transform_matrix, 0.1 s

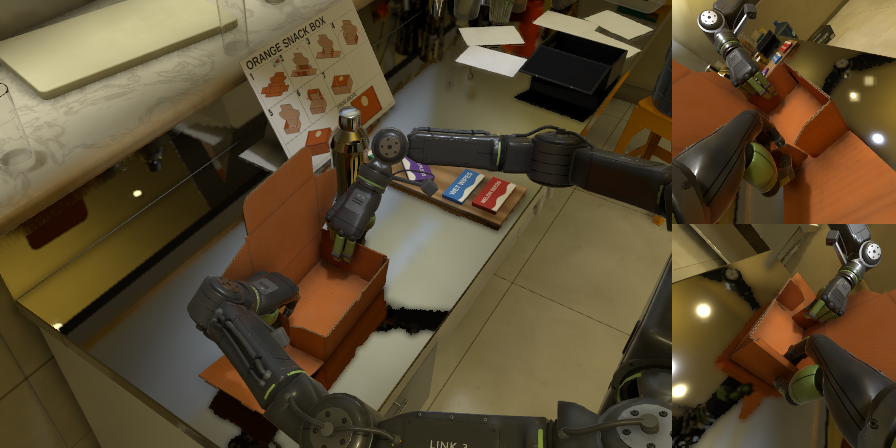R 597 -98 51, 15 1 -99, -2 100 1, 7, tips 17 39 122, 23 61 125, 7 61 125, -10 43 55, -22 42 50. L 606 101 41, 10 -17 -98, 4 99 -17, 0, tips 17 -33 108, 20 -48 107, 6 -46 59, -10 -43 56, -22 -42 51. Base. Camera 115 620 911, 43 -60 -67, -82 -58 -1
right matrix: -0.988 -0.022 0.155 0.597 -0.020 1.000 0.011 -0.098 -0.155 0.007 -0.988 0.051; gripper: 0.007; thumb: 0.017 0.039 0.122; index: 0.023 0.061 0.125; middle: 0.007 0.061 0.125; ring: -0.010 0.043 0.055; little: -0.022 0.042 0.050
left matrix: -0.994 0.037 0.103 0.606 0.019 0.985 -0.170 0.101 -0.108 -0.167 -0.980 0.041; gripper: 0.000; thumb: 0.017 -0.033 0.108; index: 0.020 -0.048 0.107; middle: 0.006 -0.046 0.059; ring: -0.010 -0.043 0.056; little: -0.022 -0.042 0.051
base: 0.000 0.000 0.000

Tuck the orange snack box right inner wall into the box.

right matrix: -0.990 -0.039 0.139 0.603 -0.033 0.998 0.046 -0.098 -0.141 0.041 -0.989 0.048; gripper: 0.000; thumb: 0.020 0.065 0.110; index: 0.021 0.044 0.119; middle: 0.005 0.044 0.117; ring: -0.010 0.043 0.057; little: -0.022 0.042 0.051
left matrix: -0.997 0.030 0.075 0.608 0.016 0.981 -0.191 0.098 -0.080 -0.190 -0.979 0.042; thumb: 0.020 -0.055 0.094; index: 0.023 -0.035 0.095; middle: 0.006 -0.045 0.062; ring: -0.010 -0.044 0.055; little: -0.021 -0.041 0.052
base: 0.000 0.000 -0.001
